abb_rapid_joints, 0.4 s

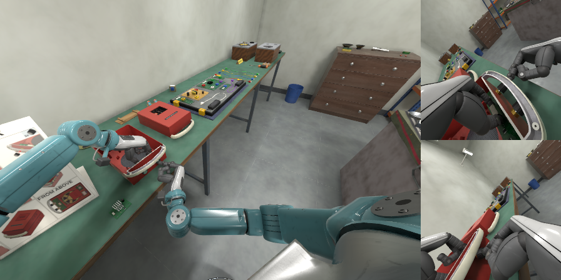R joints 32 11 -63 95 116 73 -2, 569 -34 45, 89 45 0, 45 -89 -7, 0, tips 21 44 80, 17 48 125, 6 44 75. L joints 83 17 -69 67 82 -61 -27, 620 21 50, 1 0 -100, -37 93 0, 9, tips 16 -29 124, 15 -63 124, 6 -45 62. Torso joints 205. Base. Head -29 43. Camera 182 -39 483, 64 -35 -68, -48 -88 0
T_ROB_R: MoveAbsJ [32.4,10.7,-63.1,94.7,116.1,73.4,-1.9], vmax, fine, tool0;
T_ROB_R: g_MoveTo 0.0;
T_ROB_R: Set_thumb [20.8,44.2,80.2];
T_ROB_R: Set_index [17.2,47.9,124.6];
T_ROB_R: Set_middle [5.7,43.8,74.6];
T_ROB_L: MoveAbsJ [82.7,16.7,-69.1,66.5,81.7,-61.4,-26.6], vmax, fine, tool0;
T_ROB_L: g_MoveTo 9.4;
T_ROB_L: Set_thumb [15.8,-29.5,123.7];
T_ROB_L: Set_index [15.3,-63.1,124.2];
T_ROB_L: Set_middle [6.5,-44.7,62.2];
Set_torso [204.8];
Set_base [0.0,0.0,0.0];
Set_head [-28.6,43.0];

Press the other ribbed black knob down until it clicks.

T_ROB_R: MoveAbsJ [34.1,10.0,-63.7,92.4,117.1,73.4,-0.9], vmax, fine, tool0;
T_ROB_R: Set_thumb [21.5,44.6,80.8];
T_ROB_R: Set_index [16.8,48.5,124.3];
T_ROB_R: Set_middle [5.7,43.8,74.5];
T_ROB_L: MoveAbsJ [80.9,16.2,-69.5,64.9,81.7,-59.9,-28.5], vmax, fine, tool0;
T_ROB_L: g_MoveTo 0.0;
T_ROB_L: Set_thumb [21.5,-74.8,99.0];
T_ROB_L: Set_index [24.3,-22.2,99.4];
T_ROB_L: Set_middle [6.5,-44.8,62.2];
Set_base [0.0,0.1,0.0];
